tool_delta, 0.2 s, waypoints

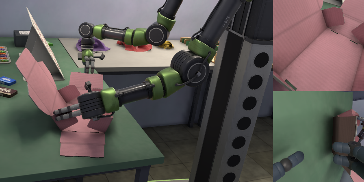R -150 592 1527, 20 57 -79, 14 -82 -56, 45, tips 0 -32 129, 12 30 130, -12 30 130. L -133 583 1160, -49 54 69, 79 -6 60, 126, tips 0 100 129, 12 -103 128, -12 -101 129. Base. Camera 650, 5 38 92, 99 -13 0

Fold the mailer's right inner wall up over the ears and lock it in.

R500500500500500500499t500500500i500500500m500500500 L497511495500500498500t500503497i500501500m500499500 B500500500
